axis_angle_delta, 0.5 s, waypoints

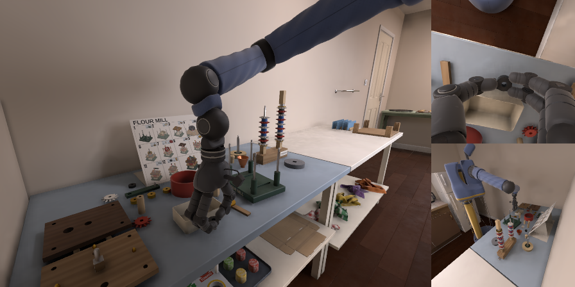R 524 -435 41, 0 0 -100, 80 60 0, 19, tips 0 -22 158, 15 19 160, -15 20 160. Base. Camera 608 9 376, -19 -95 -25, -98 20 -1

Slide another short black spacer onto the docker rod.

position: -7.2 -11.0 12.2; rotation: 0.02 0.00 -1.00 4.4; gripper: 0.4; thumb: 0.0 0.3 -0.1; index: 0.0 -0.1 0.0; middle: 0.0 -0.3 -0.1
base: 0.0 0.0 0.0
